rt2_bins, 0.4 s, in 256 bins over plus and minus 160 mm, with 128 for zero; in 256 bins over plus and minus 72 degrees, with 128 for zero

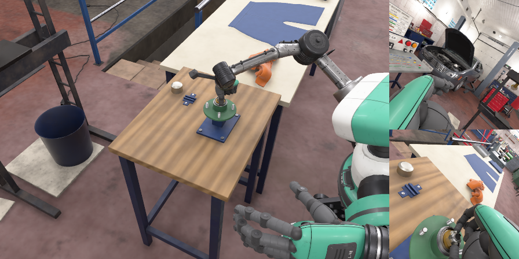R 586 -242 978, 1 0 -100, 4 -100 0, 10, tips 12 29 107, 17 64 109, 7 45 63, -10 43 56, -22 42 51. L 400 381 1323, 73 -64 -25, -68 -71 -17, 96, tips 15 12 123, 21 -106 124, 4 -106 125, -13 -107 122, -28 -104 102. Base. Camera 440 675 1763, 19 -68 -71, -97 -25 -1

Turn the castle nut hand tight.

0 127 128 129 128 128 120 255 128 128 128 128 128 128 128 128 128 128 128 128 128 128 128 128 128 128 128 128 128 0 128 128 128 128 128 128 128 128 128 128 128 128 128 128 128 128 128 128
